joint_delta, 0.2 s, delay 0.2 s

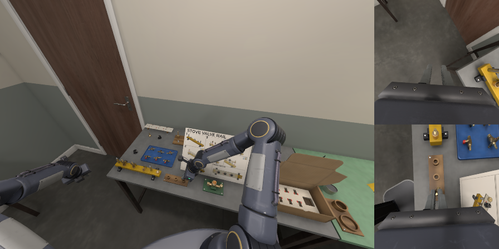R joints 18 49 24 114 -59 17 -13, 449 -88 71, 18 38 -91, 91 -42 0, 6. L joints 41 45 19 83 -65 29 45, 570 495 93, 39 21 -90, 50 -87 1, 24. Torso joints 573. Base. Head -13 39. Camera 57 -18 799, 76 -17 -63, -22 -97 0

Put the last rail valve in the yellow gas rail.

R505493510502508508495494 B500500500
